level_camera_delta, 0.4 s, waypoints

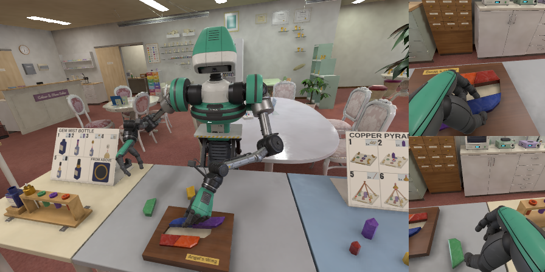R -326 414 673, 46 81 -35, -60 0 -80, 29, tips 15 17 124, 15 77 126, 6 44 74, -10 40 66, -22 40 59. L -105 536 504, -59 80 3, 5 0 100, 15, tips 15 -26 124, 15 -67 125, 6 -45 62, -10 -43 56, -22 -42 51. Base. Camera 579, -3 38 92, 100 7 0

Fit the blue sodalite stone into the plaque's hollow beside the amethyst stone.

R500500500500500500501t500500500i500500500m500500500r500500499l501500500 L500501500500501500502t500501500i500499500m500501501r500500500l500500500 B500500500
